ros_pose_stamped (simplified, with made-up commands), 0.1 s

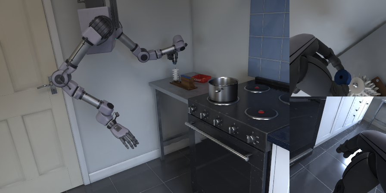R 117 -285 757, 31 9 -95, 66 -74 15, 96, tips 15 -12 123, 26 105 124, 5 106 125, -16 106 122, -40 102 103. L 513 505 1039, 0 0 -100, 42 -91 0, 12, tips 15 -27 124, 22 -64 125, 5 -45 63, -12 -43 56, -28 -41 51. Camera 246 -1554 1476, -1 94 -33, 99 -3 -10
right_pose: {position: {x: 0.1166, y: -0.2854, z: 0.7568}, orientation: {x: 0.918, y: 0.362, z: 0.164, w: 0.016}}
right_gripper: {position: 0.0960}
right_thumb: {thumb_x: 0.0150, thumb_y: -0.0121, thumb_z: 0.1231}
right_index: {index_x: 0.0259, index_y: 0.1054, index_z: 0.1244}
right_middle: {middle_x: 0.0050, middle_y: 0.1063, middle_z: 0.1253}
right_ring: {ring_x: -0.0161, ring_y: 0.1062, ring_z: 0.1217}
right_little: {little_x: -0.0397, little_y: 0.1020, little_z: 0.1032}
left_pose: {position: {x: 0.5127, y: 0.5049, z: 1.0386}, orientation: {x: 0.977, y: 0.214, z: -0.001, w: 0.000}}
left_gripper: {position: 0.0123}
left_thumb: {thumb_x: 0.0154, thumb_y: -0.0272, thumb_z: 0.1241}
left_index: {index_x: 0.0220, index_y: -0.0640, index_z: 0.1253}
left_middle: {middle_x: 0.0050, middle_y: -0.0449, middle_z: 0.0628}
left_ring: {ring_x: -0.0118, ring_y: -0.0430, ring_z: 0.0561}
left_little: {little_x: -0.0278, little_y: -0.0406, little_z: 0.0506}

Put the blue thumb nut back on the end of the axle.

right_pose: {position: {x: 0.1163, y: -0.2855, z: 0.7569}, orientation: {x: 0.918, y: 0.361, z: 0.164, w: 0.016}}
left_pose: {position: {x: 0.5156, y: 0.5036, z: 1.0386}, orientation: {x: 0.974, y: 0.227, z: -0.001, w: 0.000}}
left_gripper: {position: 0.0000}
left_thumb: {thumb_x: 0.0177, thumb_y: -0.0417, thumb_z: 0.1202}
left_index: {index_x: 0.0210, index_y: -0.0506, index_z: 0.1213}
left_middle: {middle_x: 0.0050, middle_y: -0.0449, middle_z: 0.0627}
left_ring: {ring_x: -0.0117, ring_y: -0.0431, ring_z: 0.0561}
left_little: {little_x: -0.0277, little_y: -0.0407, little_z: 0.0507}
